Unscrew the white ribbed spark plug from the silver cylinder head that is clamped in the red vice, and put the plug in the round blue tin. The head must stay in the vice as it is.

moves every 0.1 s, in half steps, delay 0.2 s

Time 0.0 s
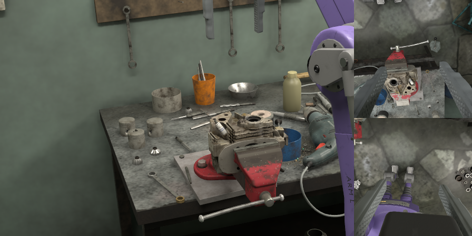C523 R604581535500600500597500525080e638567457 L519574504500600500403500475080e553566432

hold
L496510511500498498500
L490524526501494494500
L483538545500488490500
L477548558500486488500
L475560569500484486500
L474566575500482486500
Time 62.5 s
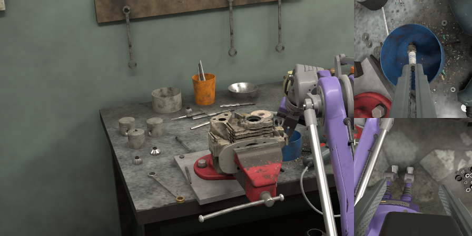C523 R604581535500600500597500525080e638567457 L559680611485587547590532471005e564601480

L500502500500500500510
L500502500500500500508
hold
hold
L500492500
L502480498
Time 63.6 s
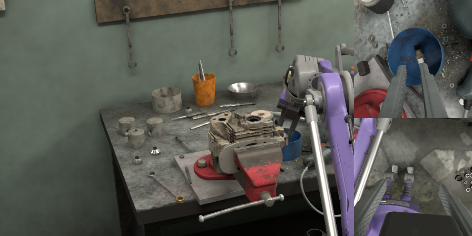C523 R604581535500600500597500525080e638567457 L559670609485587547590531471027e564597477

L502422489500500500532
L501448494
L502476498
hold
hold
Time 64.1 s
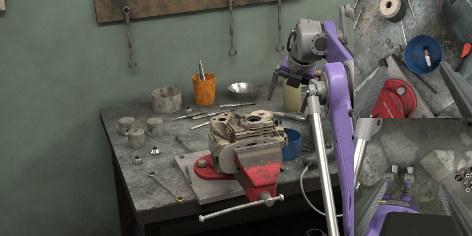C523 R604581535500600500597500525080e638567457 L560651607485587547590531471080e564593474

hold
hold
hold
hold
hold
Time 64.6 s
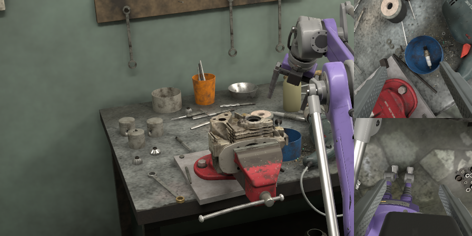C523 R604581535500600500597500525080e638567457 L560650607485587547590531471080e564592474

hold
hold
hold
hold
hold
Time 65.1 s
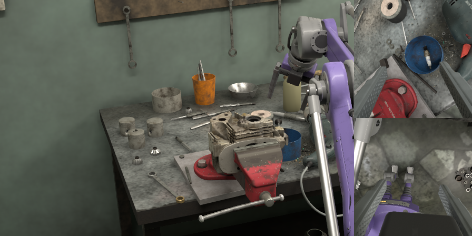C523 R604581535500600500597500525080e638567457 L560650607485587547590531471080e564592474

done
